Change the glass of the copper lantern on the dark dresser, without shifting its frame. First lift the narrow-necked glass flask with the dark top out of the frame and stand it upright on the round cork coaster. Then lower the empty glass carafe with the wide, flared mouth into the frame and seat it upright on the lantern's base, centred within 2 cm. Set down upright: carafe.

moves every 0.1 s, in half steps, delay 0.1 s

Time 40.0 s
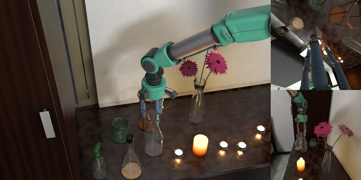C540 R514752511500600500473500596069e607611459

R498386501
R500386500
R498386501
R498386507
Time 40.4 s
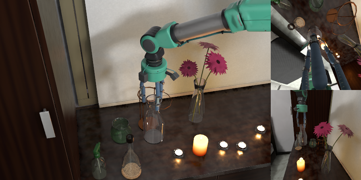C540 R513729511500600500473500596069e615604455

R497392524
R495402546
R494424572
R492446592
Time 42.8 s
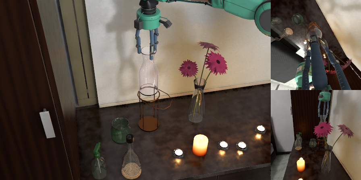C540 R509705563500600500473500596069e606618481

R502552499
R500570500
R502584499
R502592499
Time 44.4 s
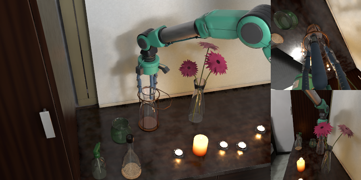C540 R509763563500600500473500596069e597633489

Re494494502
hold
hold
R502502499500500500511
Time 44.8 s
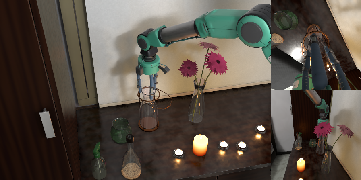C540 R509763564500600500473500596069e597633489

hold
hold
hold
hold
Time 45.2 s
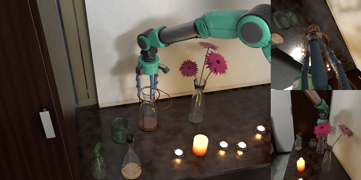C540 R509763563500600500473500596080e597633489

hold
hold
hold
R500488500
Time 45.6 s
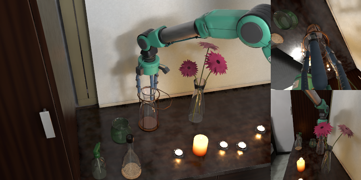C540 R509763563500600500473500596080e597633489

R500476500
R500458500
R500446500
R500426500
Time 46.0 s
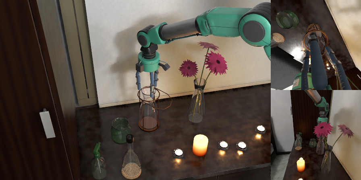C540 R509757563500600500473500596080e598631488

R500412500
R500412500
R500422500
R500444500
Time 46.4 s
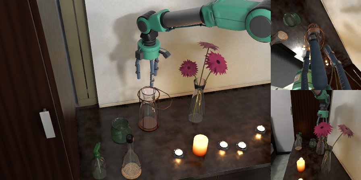C540 R509740563499600500473500596080e601626485

R500464500
R500484500
hold
hold
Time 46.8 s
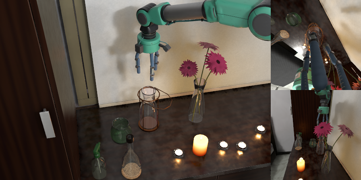C540 R509733563500600500473500596080e603623484

hold
hold
hold
hold
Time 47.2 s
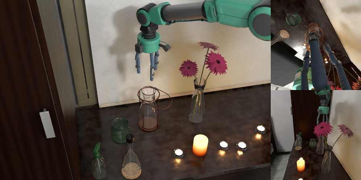C540 R509733563500600500473500596080e603623484

hold
hold
hold
hold
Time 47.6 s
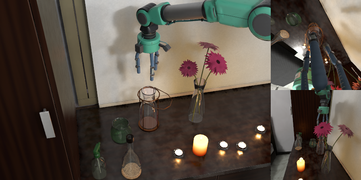C540 R509733563500600500473500596080e603623484

hold
hold
hold
hold
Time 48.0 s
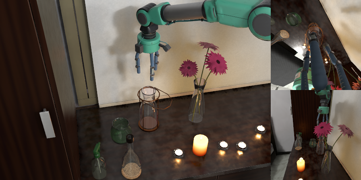C540 R509733563500600500473500596080e603623484

hold
hold
hold
hold
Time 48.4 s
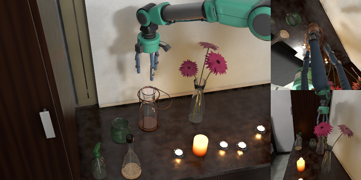C540 R509733563500600500473500596080e603623484

done
